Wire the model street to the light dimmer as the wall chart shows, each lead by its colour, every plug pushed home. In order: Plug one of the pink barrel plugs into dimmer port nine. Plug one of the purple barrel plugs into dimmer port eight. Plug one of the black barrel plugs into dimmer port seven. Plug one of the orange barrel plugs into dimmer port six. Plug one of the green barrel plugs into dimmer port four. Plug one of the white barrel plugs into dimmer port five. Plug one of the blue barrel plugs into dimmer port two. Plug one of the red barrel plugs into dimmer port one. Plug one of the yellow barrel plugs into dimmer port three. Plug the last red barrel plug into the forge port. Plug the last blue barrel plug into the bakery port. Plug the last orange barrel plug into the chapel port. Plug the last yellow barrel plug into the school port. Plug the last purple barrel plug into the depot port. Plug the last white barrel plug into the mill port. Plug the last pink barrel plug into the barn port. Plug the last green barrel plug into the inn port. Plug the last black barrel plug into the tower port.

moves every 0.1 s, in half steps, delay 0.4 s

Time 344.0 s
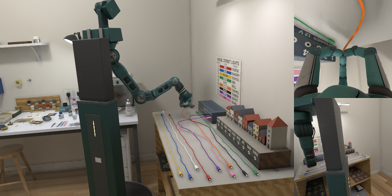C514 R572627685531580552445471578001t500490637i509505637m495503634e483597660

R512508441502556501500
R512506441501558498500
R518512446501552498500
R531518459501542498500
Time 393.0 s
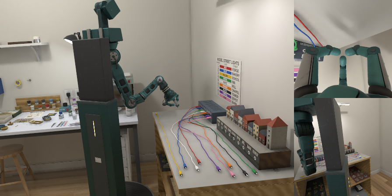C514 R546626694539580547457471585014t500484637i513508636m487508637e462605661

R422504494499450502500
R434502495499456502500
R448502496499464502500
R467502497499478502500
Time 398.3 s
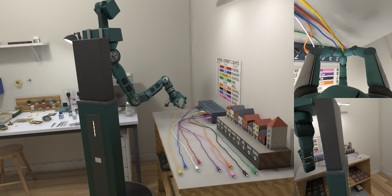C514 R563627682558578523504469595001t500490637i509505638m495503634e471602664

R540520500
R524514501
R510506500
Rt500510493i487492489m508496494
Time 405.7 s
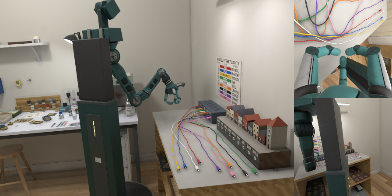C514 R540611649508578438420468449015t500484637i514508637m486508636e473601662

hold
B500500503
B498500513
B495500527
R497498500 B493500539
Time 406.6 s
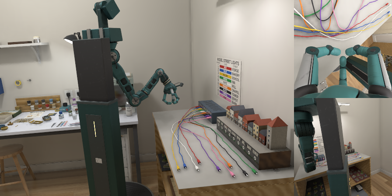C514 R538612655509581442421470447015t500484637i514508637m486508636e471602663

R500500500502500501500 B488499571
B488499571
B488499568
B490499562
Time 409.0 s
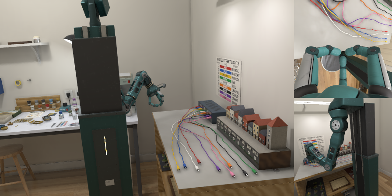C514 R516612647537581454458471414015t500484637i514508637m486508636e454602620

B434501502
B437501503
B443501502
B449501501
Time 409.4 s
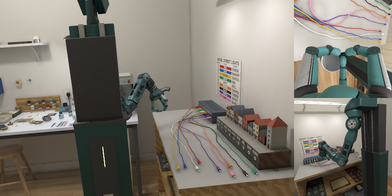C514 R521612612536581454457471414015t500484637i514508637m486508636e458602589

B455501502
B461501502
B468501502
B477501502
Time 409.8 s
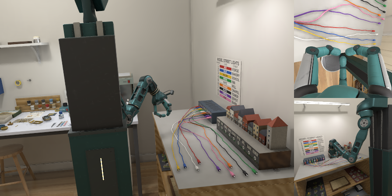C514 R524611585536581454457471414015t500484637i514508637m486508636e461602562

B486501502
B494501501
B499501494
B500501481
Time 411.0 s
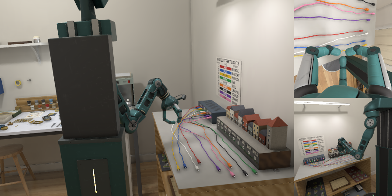C514 R536612553529581449444471422015t500484637i514508637m486508636e469602538

B500501430
B500501437
B501501447
B501501459
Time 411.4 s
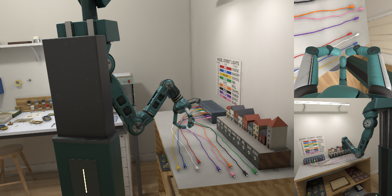C514 R546611531516581444428471437015t500484637i514508637m486508636e477602531

R500500503 B501501470
B501501484
R500500503
hold
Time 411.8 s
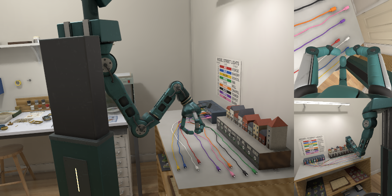C514 R551612512506581442418471451015t500484637i514508637m486508636e483602524

hold
hold
hold
R499514502 B500500500
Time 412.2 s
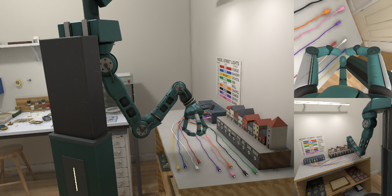C514 R551612508504581441416470454015t500484637i514508637m486508636e485602521

R498530506
R497550510
R496560512500498500500
R497554510
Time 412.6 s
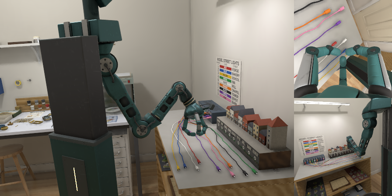C514 R552612508504581441416471454015t500484637i514508637m486508636e485602522

R497538508
R498520503
R499506502
hold
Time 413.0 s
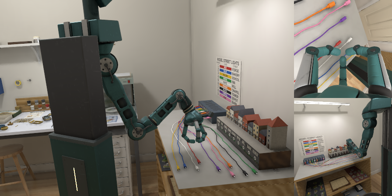C514 R551623510504581441417470454015t500484637i514508637m486508636e480604521

hold
R500512493
R502524484
R501538476
R502548471
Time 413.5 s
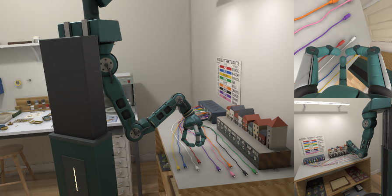C514 R550627511504581441417470453015t500484637i514508637m486508636e477605521

R501548478
R500540487
R499532494
R500524500
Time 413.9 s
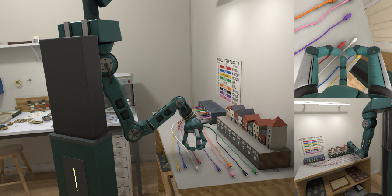C514 R551631508504581441417470454015t500484637i514508637m486508636e475605519

R500514500
R500508500m500500501
Rt500505500i496497500m503498501
hold
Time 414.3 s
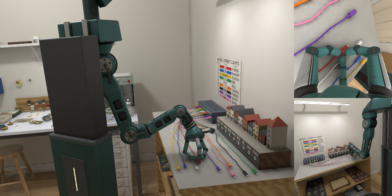C514 R551640504504581441417470454015t500484637i514508637m486508636e472606518

Rt500505500i496497500m503498501
Rt500505500i495497500m503498501
Rt500500499i499500500m504498501
Rt500502498i497498498m502499499
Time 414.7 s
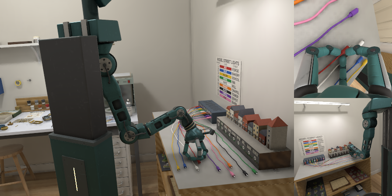C514 R551641504504581442417471453014t500485637i514508637m487507635e472606518

Rt500505496i494497496m505497496
hold
Ri494496497m506497496
Rt500506496i494497497m507496495
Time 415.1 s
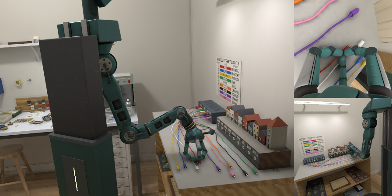C514 R551641505504581442417470453006t500490638i510506637m489506637e472606518

Rm507496495
Rt500506496i496498498
Rt500507495i495497497m508495494
R501498498
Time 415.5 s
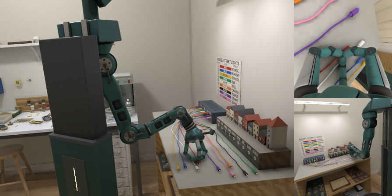C514 R551642505504581442417470453004t500490637i508505634m490506637e472606518

R501482498t500508495i494497496m510494493
R504460505498496499500t500509494i493496495m510494492
R510438517498488499500t500508495i494497496m509495493
R518440536498474499500m510494493
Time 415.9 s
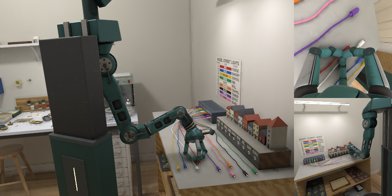C514 R551642505504581442417470453002t500490637i506503634m490506636e472606518

R528460556498460499500
R535480569498450499500
R538488572498446499500t500509494i493496495m510494492
R538492572498446499500t500510493i492495494m512493490
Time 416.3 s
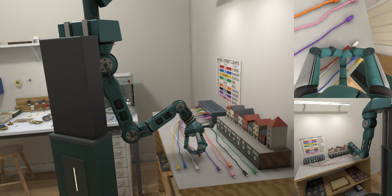C514 R553632507508581442420471448001t500491637i505503634m490506637e473606518

R538492572501446498500t500511492i491495493m513493489
R538494572501446498500i490494492
R538496572498446499500
R538500572498446499500
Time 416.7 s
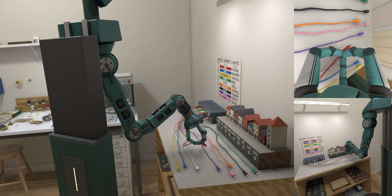C514 R561627522530580448444470423001t500491637i506503634m491505637e476605521

R538502572501446498500m514492489
R540502570501446498500
R539504567500446500500
R541506569498446499500t500512492m514492488
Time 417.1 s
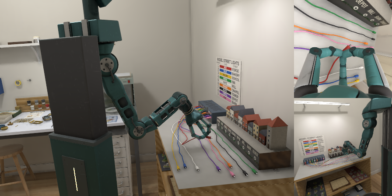C514 R568626536547579461474470408001t500491637i505503634m491505637e480603523

R543508570500446497500
R544512561501452498500
R547518543500466500500t500512491
R545522524500482500500
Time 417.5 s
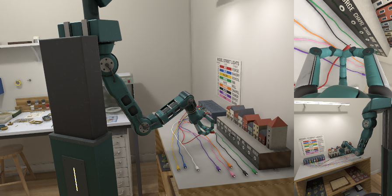C514 R577627552559578482512469406001t500491637i505503634m491505637e487600526

R537520511
R523514502
R510506500
Rt500511492i491495493m512493489
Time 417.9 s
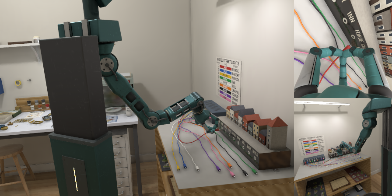C514 R588630566563578503544468416001t500491638i505503635m491505638e497594529

Rt500509494i493496495m510494492
hold
R503500500
R507502500
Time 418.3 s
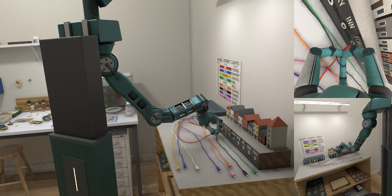C514 R592633567563578504545469416001t500491638i505503635m491505638e502591530

R510502500
R513500500
R514498501
R516496502
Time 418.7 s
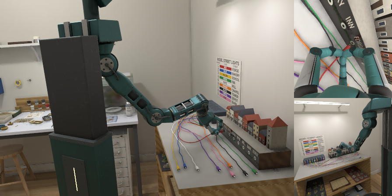C514 R593633567563578504545469416001t500491638i505503635m491505638e502591530

R520496500t500510493i492496494m511494491
R527494501t500511492i491495493m512493489
R527494501i490494492m514492488
Rt500512491i490494492
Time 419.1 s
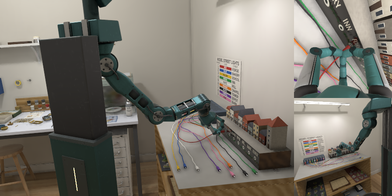C514 R595633567562578504545469416001t500491638i505503635m491505638e504589530

R513500500
R504500498
R498500499
R494502498
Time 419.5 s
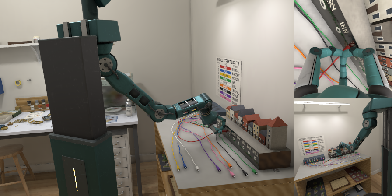C514 R597633568562578504545469416001t500491638i505503634m491505638e507586531

R493502500
Rt500509493i493496495m510494491
Rt500510493i492495494m512493490
Rt500511492i491495493m513493489
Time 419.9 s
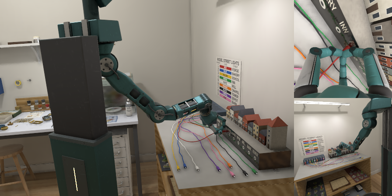C514 R597633568563578505545469416001t500491638i505503635m491505638e506587531

Rt500512491i489494491m514492488
hold
Rt500511492i491495492m512493489
Rt500504495i498499497m506497493
Rt500497498i505503500m499501497
Rt500494499i508505502m496502499
Rt500494500m495503500
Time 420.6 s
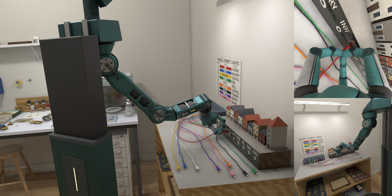C514 R597633567563578504545469416001t500491638i505503635m491505638e506588530

hold
Rt500499500m498501500
hold
R498492499
R494478498
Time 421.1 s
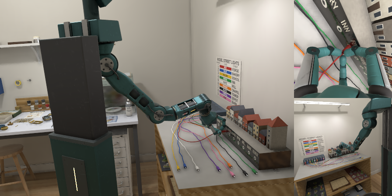C514 R596633567563578504545469416011t500486636i512507636m488507636e505588530

R482470491500506500500
R464466475500518500500
R447472457502532501500
R437486440502546501500
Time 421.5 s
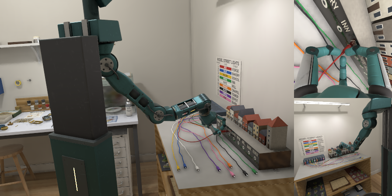C514 R596633567563578505545469416014t500485636i513507636m486508636e505588530

R432498431500552503500
R432500431500554503500
R432500431502554501500
R432502431500556500500
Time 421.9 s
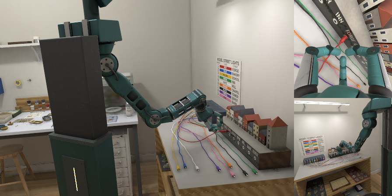C514 R591626563563578499537469413014t500485636i513508637m486508636e498593529

R432502428499556502500
R432500428500554503500
R433502429500554503500
R433504429499554502500
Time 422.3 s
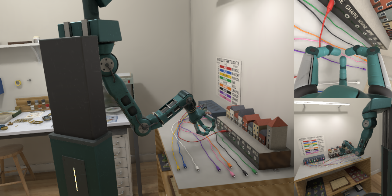C514 R576625548557579477502471404014t500485636i513508637m486508636e485601525

R433502429499554502500
R433502427500556503500
R434504428500554503500
R436504432499552502500
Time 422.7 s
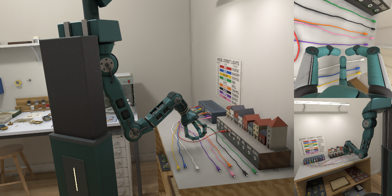C514 R559626530540580455460471413014t500485636i513508637m486508636e474605521

R445502441499546502500
R458502453499536502500
R473500469500522500500
R487500488
